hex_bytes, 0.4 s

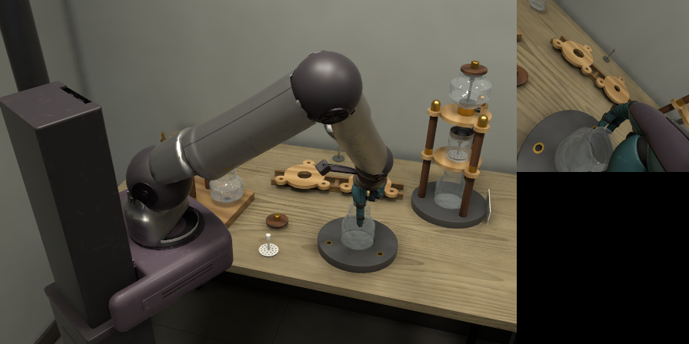R 218 738 1016, 1 100 1, 16 -1 99, 63, tips 15 8 125, 24 86 125, 6 86 125, -10 41 61, -22 40 55. Base. Camera 848, -2 52 85, 100 3 0

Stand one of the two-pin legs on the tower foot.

86A82D5FC8008017D59087FF87280080177A80180176F8018017F28288087F3829800800800
